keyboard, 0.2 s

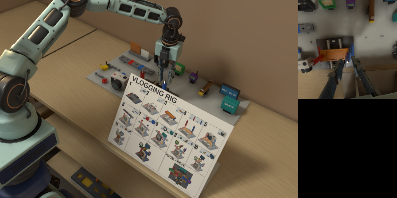R 110 755 935, 0 100 1, 89 0 -45, 30. Base. Camera 912, 3 69 73, 100 -5 0

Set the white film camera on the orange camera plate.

> a16 r26 w9 q5
